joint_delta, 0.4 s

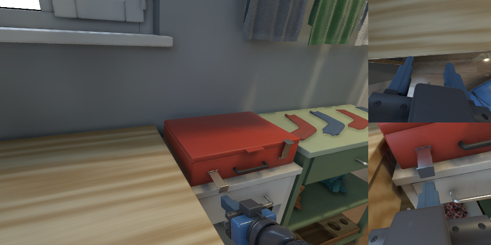R joints 1 1 77 -75 -28 83, 607 -328 706, 82 -48 -31, -50 -87 0, 0. L joints 3 -1 133 11 -97 -44, 498 197 880, 56 -16 -81, -62 -73 -29, 55. Torso joints 577. Base. Camera 447 63 1103, 57 -71 -41, -76 -64 5

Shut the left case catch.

R516529497558508432500 B500500500
